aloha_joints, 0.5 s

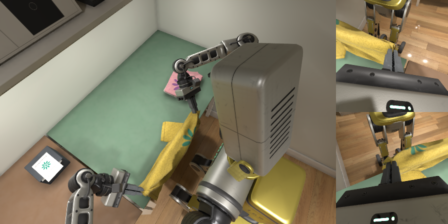R joints 109 54 -111 111 -36 91 -124, 283 -166 924, -64 32 -70, 19 95 25, 2. L joints 107 68 -110 111 -42 98 -128, 275 241 910, -62 -37 -70, -26 93 -26, 3. Torso joints 300. Base. Camera 137 228 1595, 31 -41 -86, -81 -58 -2
[1.875, 1.187, -1.927, 1.934, -0.730, 1.715, -2.231, 0.02, 1.909, 0.940, -1.938, 1.929, -0.632, 1.584, -2.160, 0.02, 0.300, 0.000, 0.000, 0.000]

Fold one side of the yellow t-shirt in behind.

[1.802, 1.106, -1.930, 1.807, -0.762, 1.697, -2.308, 0.00, 1.823, 0.863, -1.942, 1.783, -0.677, 1.587, -2.244, 0.00, 0.300, 0.000, 0.000, 0.000]
